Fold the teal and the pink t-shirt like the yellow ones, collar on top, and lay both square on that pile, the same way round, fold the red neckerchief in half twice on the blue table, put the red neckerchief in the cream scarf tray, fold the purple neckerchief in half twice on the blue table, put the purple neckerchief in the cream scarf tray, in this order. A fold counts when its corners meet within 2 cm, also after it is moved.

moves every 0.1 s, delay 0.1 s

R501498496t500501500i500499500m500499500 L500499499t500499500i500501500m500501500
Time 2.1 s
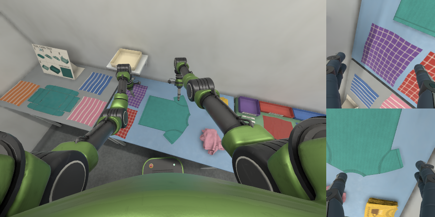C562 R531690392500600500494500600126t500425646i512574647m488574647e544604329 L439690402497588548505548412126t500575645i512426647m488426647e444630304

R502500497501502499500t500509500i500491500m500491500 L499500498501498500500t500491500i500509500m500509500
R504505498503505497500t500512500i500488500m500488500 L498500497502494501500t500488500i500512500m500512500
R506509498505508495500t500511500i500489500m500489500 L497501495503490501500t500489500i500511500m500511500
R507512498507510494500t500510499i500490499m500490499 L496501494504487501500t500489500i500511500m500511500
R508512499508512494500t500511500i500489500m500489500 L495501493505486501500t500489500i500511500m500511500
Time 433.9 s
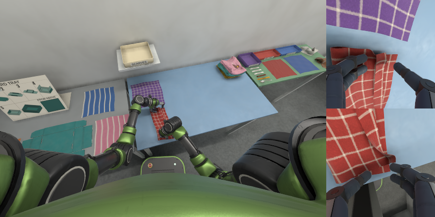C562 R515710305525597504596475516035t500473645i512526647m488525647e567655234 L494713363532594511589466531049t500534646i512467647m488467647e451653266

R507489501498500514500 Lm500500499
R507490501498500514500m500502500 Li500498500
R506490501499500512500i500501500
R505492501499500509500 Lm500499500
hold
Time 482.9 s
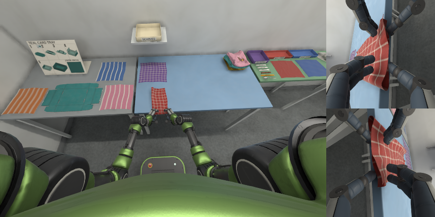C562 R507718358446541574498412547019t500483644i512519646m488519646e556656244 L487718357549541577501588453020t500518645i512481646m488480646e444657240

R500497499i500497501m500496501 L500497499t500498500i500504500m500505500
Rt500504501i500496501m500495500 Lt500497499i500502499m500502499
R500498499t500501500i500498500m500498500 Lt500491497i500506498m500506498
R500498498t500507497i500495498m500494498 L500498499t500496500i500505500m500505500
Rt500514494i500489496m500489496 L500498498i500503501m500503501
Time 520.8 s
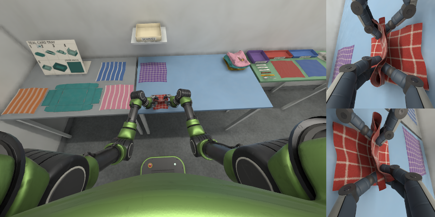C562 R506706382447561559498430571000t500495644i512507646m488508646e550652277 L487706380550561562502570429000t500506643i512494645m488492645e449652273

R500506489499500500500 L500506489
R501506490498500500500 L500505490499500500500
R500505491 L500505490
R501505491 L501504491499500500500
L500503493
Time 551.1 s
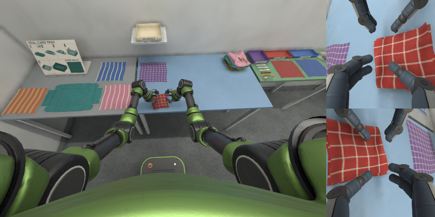C562 R510704390447571547497443582030t500476646i512523647m488523647e550645293 L488705389550571549502556417030t500524646i512477647m488477646e450643291

hold
hold
R500499499
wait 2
R500499500
hold
R500500500
R500500500
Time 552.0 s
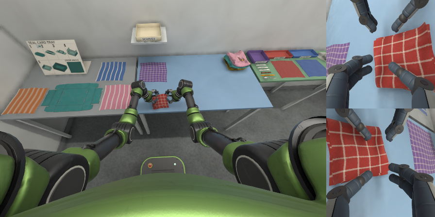C562 R510705389447571547497444583030t500476646i512523647m488523647e550645292 L487705389550571549502556417030t500524646i512477647m488477646e450643291

hold
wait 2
R500499501
R500500503
R500500505499500500500
R501501507
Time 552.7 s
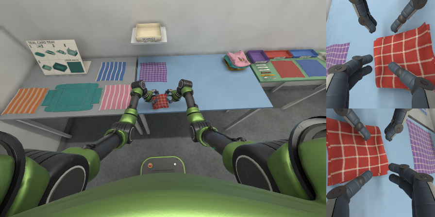C562 R510705390447571547497444583030t500476646i512523647m488523647e550644293 L487705389550571549502556417030t500524646i512477647m488477646e450643291

R501500508
R501501509
R501502509
R501502509
R501503509499500500500
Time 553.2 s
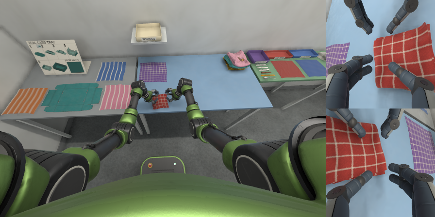C562 R510706393447571546497444583030t500476646i512523647m488523647e549642297 L488705389550571549502556417030t500524646i512477647m488477646e450643291

R500504509
R500504510
R500505509
R500505509
R500506508
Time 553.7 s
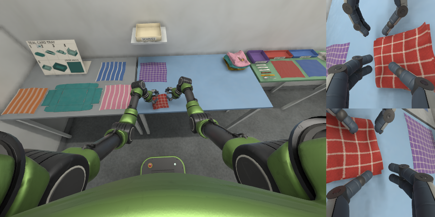C562 R510707397447572545497445584030t500476646i512523647m488523647e549638303 L487705389550571549502556417030t500524646i512477647m488477646e450643290

R500506508
R500507507
R500507505
R500507503
R500506500
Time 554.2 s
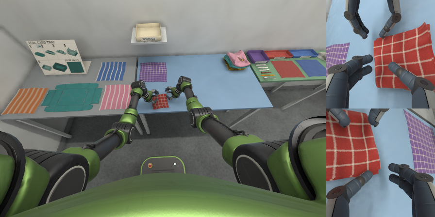C562 R510710401447572545497445584030t500476646i512523647m488523647e548634308 L488705389550571549502556417030t500524646i512477647m488477646e450643290

R500505499
R500504498
R500503499
R500503499
R500503499
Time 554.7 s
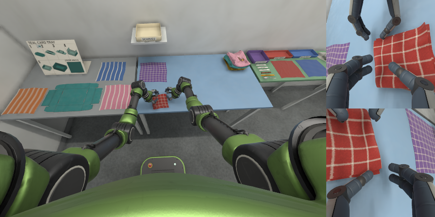C562 R510712401447572545497445584029t500477645i512523647m488523647e548632310 L488705389550571549502556417030t500524646i512477647m488477646e450643291

Rt500497501
Rt500496501
Rt500495502
Rt500494502
hold
Rt500493502
Rt500493502
Rt500492502
R500501499
Rt500491502
R500500500
Rt500491502
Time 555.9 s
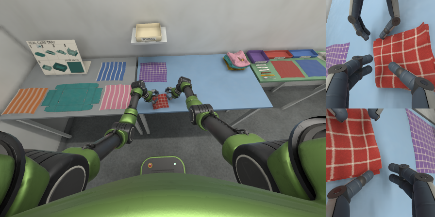C562 R510713402447572545497445584029t500478645i512523647m488523647e548631311 L488705389550571549502556417030t500524646i512477647m488477646e450643291

R500500500
R500501500t500492501
R500501500
R500502501
R500502501
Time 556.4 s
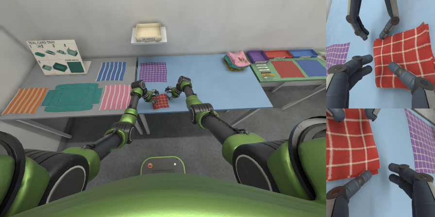C562 R510712403447572545497445584032t500474646i512523647m488523647e548631312 L487705389550571549502556417030t500524646i512477647m488477646e450643291

R500502501501500500500t500495501
R500502502
R500502502t500496502
R500502502
R500502501t500497502
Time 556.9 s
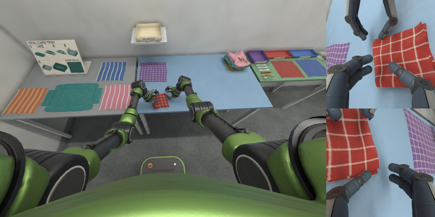C562 R510712404447571545497445583032t500474646i512523647m488523647e548629314 L488705389550571549502556417030t500524646i512477647m488477646e450643291

R500502501502500500500t500497501
hold
hold
Rt500497501
hold
hold
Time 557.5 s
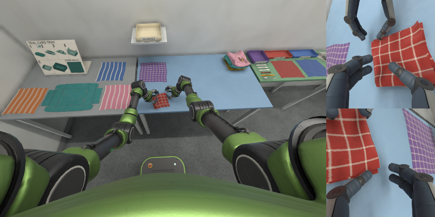C562 R510712405447571546497444583031t500476646i512523647m488523647e548628314 L488705389550571549502556417030t500524646i512477647m488477646e450643291

R500500498
R500498498t500497500
R500496498 L500499498
R500494498 L500499497
R500493497 L500498496
R500492497t500501500 L501498496
R500491497t500502500 L501498495
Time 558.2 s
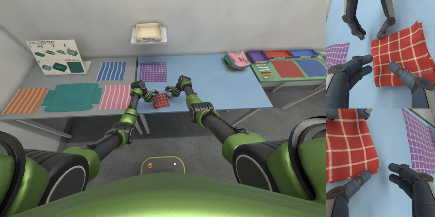C562 R510711404447571547497444583033t500473646i512523647m488523647e548630312 L487705388550571549502556417030t500524646i512477647m488477646e450643290

R500491497t500503500 L500498495
R500492497 L500498494
R500492497t500501500m500501500 L500498494t500501500
R500492497 L500498492
R500492495t500499500i500501500 L500498491t500502500i500499500m500499500
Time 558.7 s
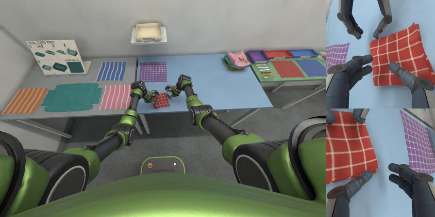C562 R510708404447571547497444583030t500476646i512523647m488523647e548632310 L488704387550571549502556417030t500524646i512477647m488477646e450645288

R500492491m500501500 L500498490
R499492486t500498500i500502500m500502500 L501497489t500502500i500498500m500498500
R499492481 L501497488
R498493476t500498500i500502500m500502500 L501497486t500502500i500498500m500498500
R498492472 L501497484
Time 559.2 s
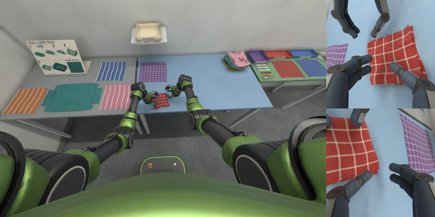C562 R510705400447571547497444583034t500474646i512525647m488525647e549637305 L488703383550571549502556417034t500526646i512475647m488475646e450646284

R498493470t500498500i500502500m500502500 L501497482t500502500i500498500m500498500
R498494468500500500500 L501498482
R498495467t500497500i500503500m500503500 L501497482t500502500i500497500m500497500
R498496467 L501499481
R498497468t500497500i500503500m500503500 L501499481t500503500i500496500m500496500
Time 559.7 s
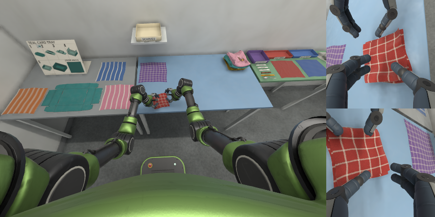C562 R510703389447571547497444583039t500472646i512527647m488527647e550645292 L488703377550571549502556417038t500529646i512473647m488473647e449649278

R499499467t500496500i500504500m500503500 L501500479t500503500
R499500466 L502500479501500500500t500503500i500497500m500497500
R499502464t500495500i500505500m500505500 L502502477t500504500i500496500m500496500
R499502463501500500500t500497500i500503500m500503500 L501503476
R499503464t500495500i500505500m500506500 L501504476502500500500t500505500i500496500m500496500
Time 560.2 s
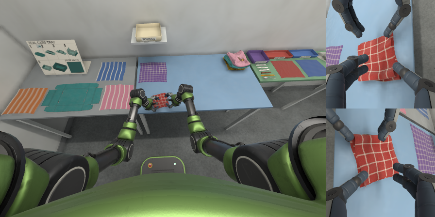C562 R509703377447571547497444583048t500467646i512532647m488531647e551651280 L489703370550571550502556417047t500532646i512469647m488469647e449652271

R499503467t500497500m500503500 L501505477m500497500
R499504472t500494500i500506500m500506500 L501505481502500500500t500505500i500495500m500495500
R498504477501500500500t500497500i500503500m500503500 L501506485
R499505484t500494500i500506500m500506500 L500506490502500500500t500504500i500495500m500495500
R499505490t500497500i500504500m500504500 L500506494t500503500
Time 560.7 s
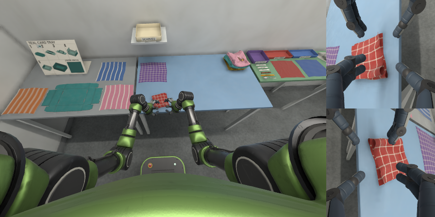C562 R509704365447570547497443582061t500460646i512538647m488538647e552654268 L489705362550570551502558419058t500539646i512463647m488463647e448654263

R499505496t500494500i500506500m500506500 L500507496502500500500t500504500i500496500m500496500
R499506498t500496500 L500507498t500504500i500496500m500496500
R499508499501500500500t500495500i500505500m500505500 L500508499502500500500t500504500i500496500m500496500
R500509499t500496500i500504500m500504500 L500508499t500504500i500496500m500496500
R500509500t500496500i500505500m500505500 L500508499502500500500i500496500m500496500
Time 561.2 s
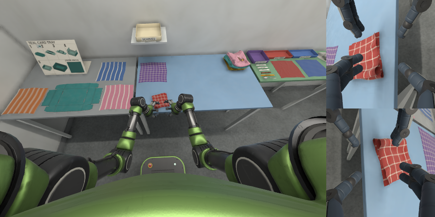C562 R508707363447570548497442582073t500454646i512544647m488544647e552655265 L489708361550569553503560420069t500544646i512458647m488458647e448655260

R500509500t500495500i500505500m500505500 L500508499t500504500i500496500m500496500
R500509501 L500508500502500501500
R500510501t500496499i500504499m500504499 L500509500t500504500i500497500m500497500
R500510501501500500500 L500509500502500500500t500502500
R500510501t500497500i500504500m500504500 L500508500t500503500i500497500m500497500
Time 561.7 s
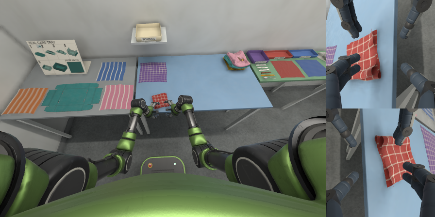C562 R508711363447570548497442581085t500448646i512550647m488550647e552655266 L489711361550568554502562421078t500548646i512453647m488453647e448655259

R500509501i500503500 L500508500
R500509501t500498500i500502500 L500507500501500500500
R500506501
hold
L500501499
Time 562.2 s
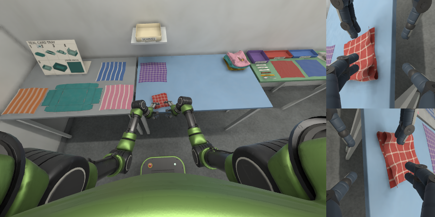C562 R508714364447569549497441581092t500445646i512554647m488554647e552655266 L489714361550567555502563422083t500551646i512451647m488451647e448655259

L500500499
hold
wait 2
R500499498 L500499498 B501500500
R500499496 L500499496 B503500500
R500499494 L501500494 B505500500
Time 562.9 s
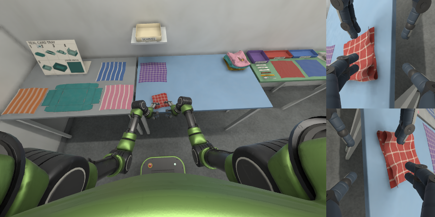C562 R508715364447569549497441581092t500445645i512554647m488554647e552655267 L489715361550567555502563422083t500551646i512451647m488451647e448655259

R500500492 L501500492 B507500500
R500500490 L501500490 B508500500
R500500487 L500499487 B510500500
R500499484 L500499484 B512500500
R501499483 L501499482 B513500500
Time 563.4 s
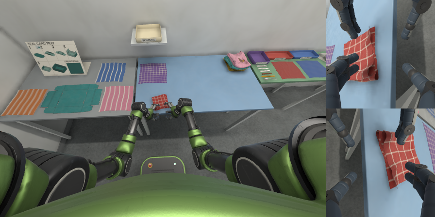C562 R511715361448569549498441581092t500445645i512554647m488554647e555655263 L492715358550567555501563422083t500551646i512451647m488451647e449655257

R501500481 L501500481 B514500500
R501500480 L501500480 B515500500
R501499478 L501499478 B517500500
R501499478 L501500478 B517500500
R501499477 L501500477 B517500501
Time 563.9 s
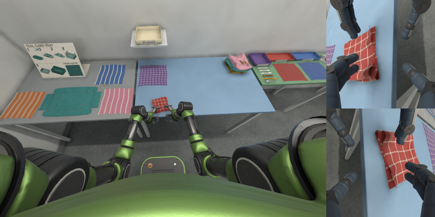C561 R508714355447569548496441581092t500445645i512554647m488554647e554655258 L489714352549567556503563422083t500551646i512451647m488450647e447656249

R501500477 L501499477 B517500501
R501499476 L501499476 B517500500
R501499477 L501499477 B517500500
R501500478 L501500478 B516500500
R501500479 L501500479 B515500500
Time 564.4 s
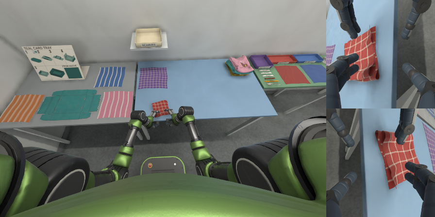C562 R508715346447569549497441581092t500445645i512554647m488554647e555657249 L490715343549567556503563422083t500551646i512451647m488450647e445657241

R501500480 L501499480 B514500500
R501499481 L501499481 B513500500
R500499483 L501499483 B512500500
R500499486 L501500486 B510500500
R500500488 L500500488 B508500500
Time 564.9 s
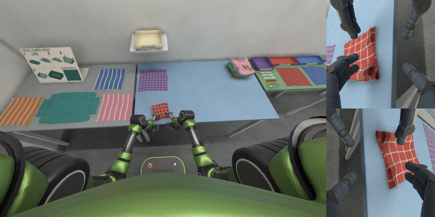C562 R507715339447569549497441581092t500445645i512554647m488554647e555657242 L488715336550567555503563422083t500551646i512451647m488450647e441656235

R500500490 L500499490 B506500500
R501499492 L500499492 B504500500
R500499494 B502500500
R500499497
hold
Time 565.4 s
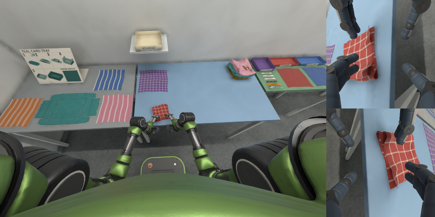C561 R508714335447569549497441581092t500445645i512554647m488554647e557655239 L489714332550567555503563422083t500551646i512451647m488450647e441655231

hold
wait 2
R500500499e500495500 L500500499e500495501
Re500490501 Le500490501
R500500499e500484502 Le501484502
Re499480503 Le501480503
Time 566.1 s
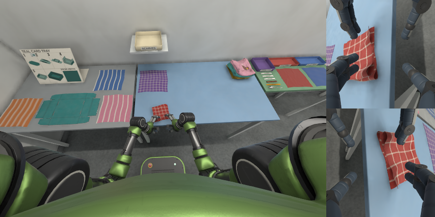C562 R509711335447569549497441581092t500445645i512554647m488554647e557652239 L490711332550567555502563422083t500551646i512451647m488450647e442651232

Re499477504 Le501477504
Re499476504 Le501477505
Re499478504 Le501478505
R500499499e499482503 Le501482504
Re500488502 L500499499
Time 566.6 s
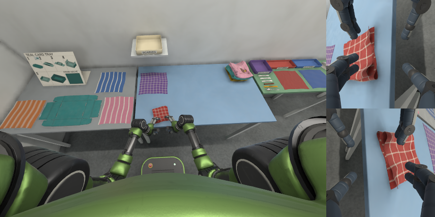C561 R507720338446569548496441581092t500445645i512554647m488554647e557652243 L489719334549567556503563422083t500551646i512451647m488450647e442651235

hold
hold
R500499499
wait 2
L500496499t500499500m500502500
R501499498 L499493499t500493500i500505500m500506500
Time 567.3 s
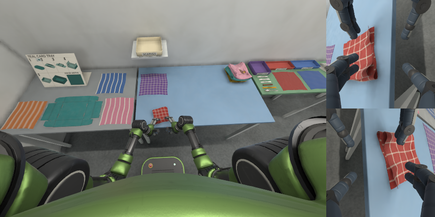C561 R508726336447569549497441581092t500445645i512554647m488554647e556655242 L489726333550567555502563422083t500551646i512451647m488450647e442655235

R501500498 L499491499499500500500t500499500i500500499m500501500
R502500498 L499490499t500493500i500505500m500506500
L500489499498500500500t500499500i500502500m500501500
R501500498 L500489500t500495500i500504500m500504500
R501501498 L500489499t500499500m500501500
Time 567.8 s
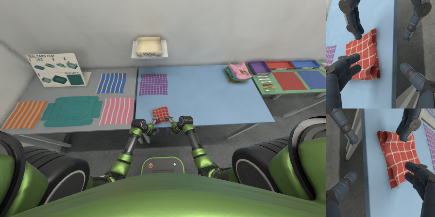C561 R508726336447569549497441581092t500445645i512554647m488554647e556655242 L489723333550567555502562422074t500546646i512454647m488455647e442655235

R501501498 L499489499499500500500t500496500i500503500m500504500
R502501498 L499488499499500500500t500489498i500508499m500509499
R502501498 L499489499498500500500t500496500i500505500m500505500
R502501498501500500500 L500490500t500496500i500504500m500504500
R502501498 L500491500498500500500t500492499i500508499m500507499
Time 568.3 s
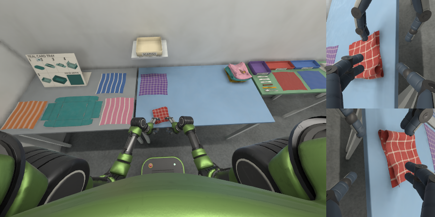C561 R509727335447569549497441581092t500445645i512554647m488554647e556655241 L489719333550568553502560420059t500537645i512461646m488462646e442655234

R502501498 L500492500t500498500i500501500m500501500
R502501498 L500492501498500500500t500493499i500505500m500505500
R501502498 L500492504498499500500t500502501i500501501m500500501
R501502498 L501492509498499500500t500499500i500504500m500503500
R501502498 L501493513498499500500t500496500m500503500
